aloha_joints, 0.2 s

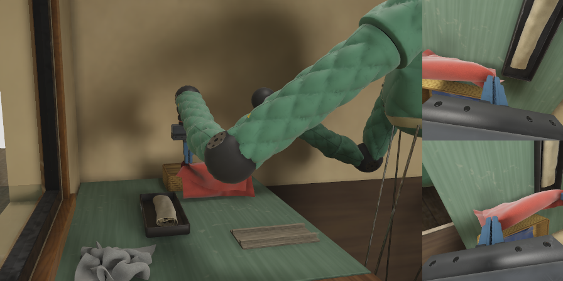R joints 14 21 -31 123 27 -105 95, 612 -91 154, 23 16 -96, 75 60 28, 2. L joints 46 23 -56 94 50 -102 2, 775 37 154, 1 -1 -100, 79 62 0, 3. Torso joints 824. Base. Camera 141 1219 467, 41 -89 -18, -91 -42 1
[0.810, 0.396, -0.976, 1.642, 0.876, -1.783, 0.042, 0.03, 0.247, 0.370, -0.539, 2.153, 0.465, -1.835, 1.657, 0.02, 0.824, 0.000, 0.000, 0.000]

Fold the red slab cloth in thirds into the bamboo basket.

[0.784, 0.424, -0.981, 1.663, 0.868, -1.774, 0.041, 0.04, 0.229, 0.351, -0.565, 2.140, 0.446, -1.835, 1.671, 0.03, 0.824, 0.000, 0.000, 0.000]
